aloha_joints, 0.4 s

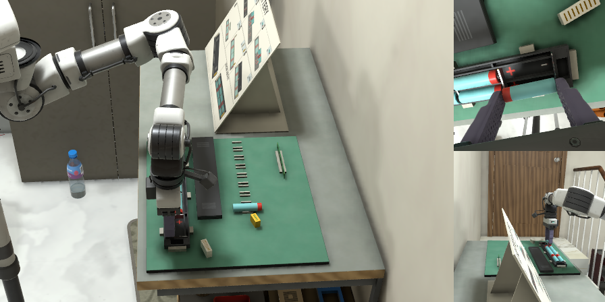R joints 6 107 89 113 73 89 -96, 448 -383 49, 3 9 -100, -36 -93 -9, 64. Torso joints 592. Camera 55 -1405 1115, 36 69 -63, 90 -44 2
[0.098, 1.873, 1.560, 1.969, 1.272, 1.554, -1.679, 0.58, 0.592]

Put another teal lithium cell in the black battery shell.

[0.096, 1.867, 1.566, 1.979, 1.288, 1.536, -1.686, 0.52, 0.592]
